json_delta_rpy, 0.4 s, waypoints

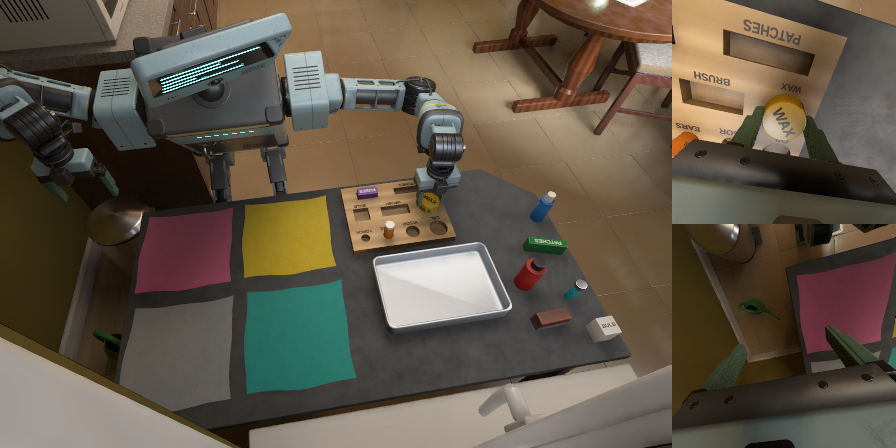R 369 -320 213, 0 0 -100, 0 100 0, 110. L 407 556 49, 0 -1 -100, -1 100 -1, 55. Base. Camera 1065 190 925, -58 8 -81, 16 99 -1

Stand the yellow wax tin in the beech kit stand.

{"left": {"position": {"x": -0.2, "y": 0.1, "z": -10.4}, "grip": 0.47}}
